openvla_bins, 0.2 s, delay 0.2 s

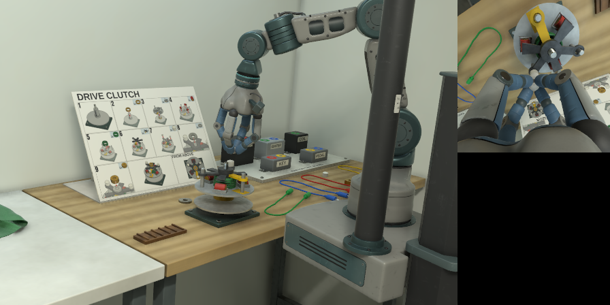R 13 -16 1501, -19 93 32, -89 -30 34, 11, tips 0 -15 156, 16 0 157, 0 16 157, -15 0 157. Base. Camera 1315, 7 -97 -23

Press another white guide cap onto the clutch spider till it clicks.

108 137 109 125 134 122 0 128 128 128 128 128 128 128 128 128 128 128 128 128 128 128
